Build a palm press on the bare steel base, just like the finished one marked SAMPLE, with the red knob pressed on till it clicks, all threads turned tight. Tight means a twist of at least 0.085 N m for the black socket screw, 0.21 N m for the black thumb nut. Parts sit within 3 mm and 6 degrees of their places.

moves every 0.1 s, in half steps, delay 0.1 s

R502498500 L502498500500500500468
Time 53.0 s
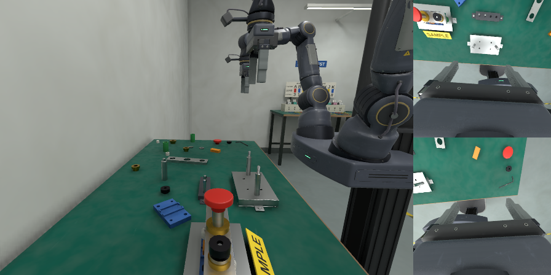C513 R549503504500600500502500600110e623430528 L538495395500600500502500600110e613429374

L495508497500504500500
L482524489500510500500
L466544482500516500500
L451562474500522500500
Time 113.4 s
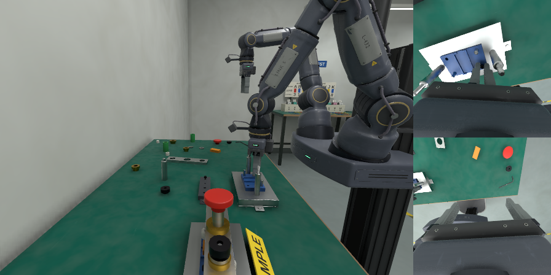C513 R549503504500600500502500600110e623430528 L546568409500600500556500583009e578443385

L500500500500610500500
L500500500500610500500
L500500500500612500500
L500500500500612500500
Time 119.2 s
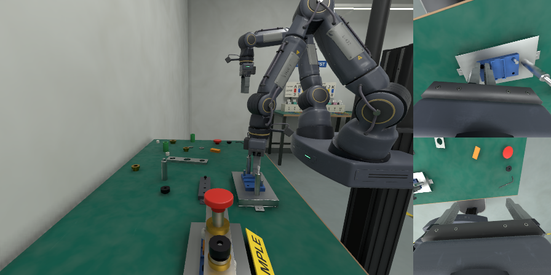C513 R549503504500600500503500600110e623430528 L546569409500600500467500406009e583442422

hold
hold
L502500500500524500500
L502500500500566500500
L502500500500596500500
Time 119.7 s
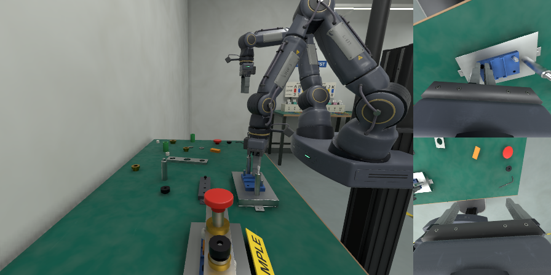C513 R549503504500600500503500600110e623430528 L546569409500600500455500411009e583442422

L502500500500606500500e492492445
L502500500502610500500
L502500500502608500500
L502500500502608500500
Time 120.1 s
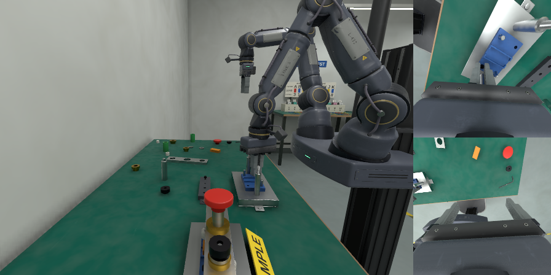C513 R549503504500600500502500600110e623430528 L546569409500600500405500469009e582440411

L502500500500608500500
L502500500500608500500
L502500500500608500500
L502500500500608500500
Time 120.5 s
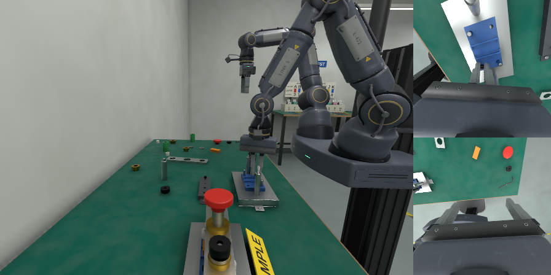C513 R549503504500600500503500600110e623430528 L546569409500600500412500547009e581440402

L502500500500608500500
L502500500500608500500
L502500500500608500500
L502500500500608498500
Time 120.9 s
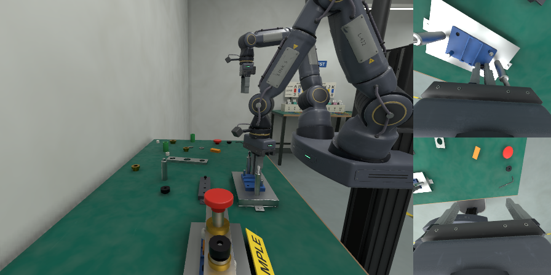C513 R549503504500600500502500600110e623430528 L546569409499600500472500596009e580441394

L502500500500608498500
L502500500500610500500
L502500500502610500500
L502500500502608500500
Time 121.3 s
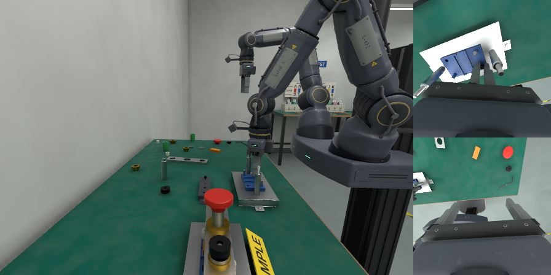C513 R549503504500600500503500600110e623430528 L546569409500600500551500586009e578442386

L502500500500606500500
L502500500500608500500
L502500500500610500500
L502500500500610500500
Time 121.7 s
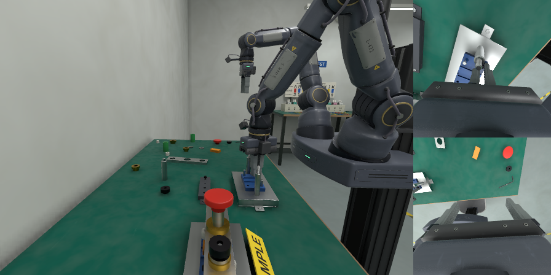C513 R549503504500600500503500600110e623430528 L546569409500600500597500525009e577445378

L500500500500610500500
L502500500500608500500
L502500500500610502500
L502500500500586502500
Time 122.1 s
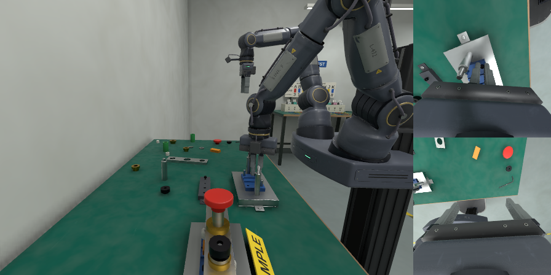C513 R549503504500600500502500600110e623430528 L546569409500600500585500447009e577449371

L502500500500540500500
hold
L502500500500502500500
hold
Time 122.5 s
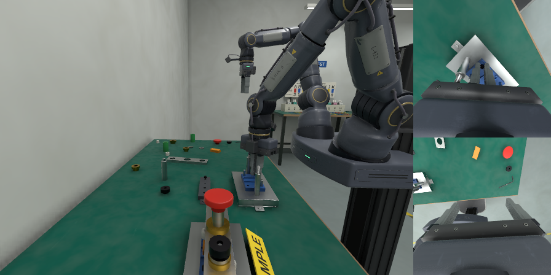C513 R549503504500600500503500600110e623430528 L546569409500600500567500425009e576450368

hold
L502500500500500500510
L502500500500500500506
hold
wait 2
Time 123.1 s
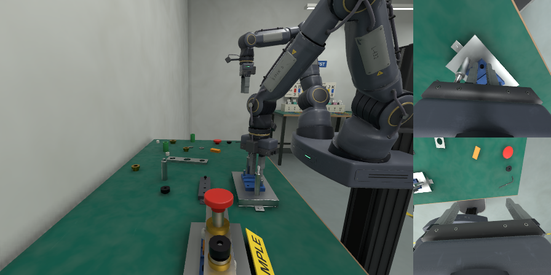C513 R549503504500600500502500600110e623430528 L546569409500600500567500425018e576450368

hold
L502486500
L502464500
L502446500
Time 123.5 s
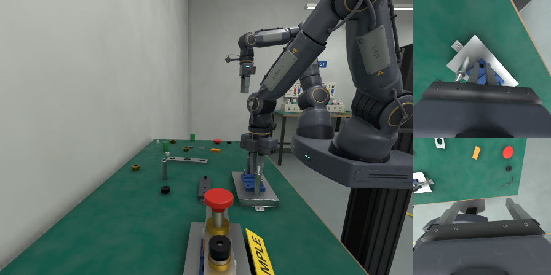C513 R549503504500600500502500600110e623430528 L546567409500600500566500425015e577450368

L500434500
L496438501500490500500
L488450500500476500500
L484470501500466500500
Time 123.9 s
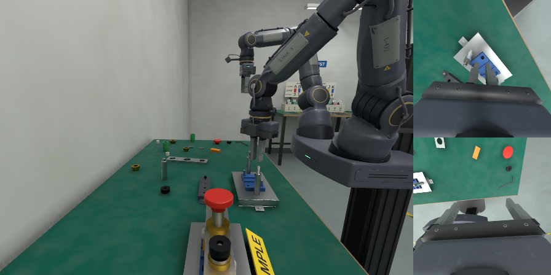C513 R549503504500600500502500600110e623430528 L545554409500600500570500429015e585444367

L480482502500462500500
L480490502500462500500
L480494502500462500500
L480496502500462500500
